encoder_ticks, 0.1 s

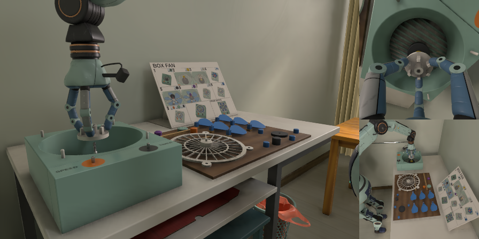R joints -37 53 65 -4 58 -50, 499 392 121, -1 0 -100, 1 100 0, 50, tips 0 -34 146, 29 15 146, -29 16 146. Torso joints 305. Base. Camera -43 586 255, 75 -62 -22, -64 -77 -2
1622,2648,2789,2007,2709,1478,50,0,-34,146,29,15,146,-29,16,146,305,0,0,2048

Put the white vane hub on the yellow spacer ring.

1621,2659,2786,1998,2704,1491,36,0,-26,144,19,9,143,-20,11,143,305,0,0,2048
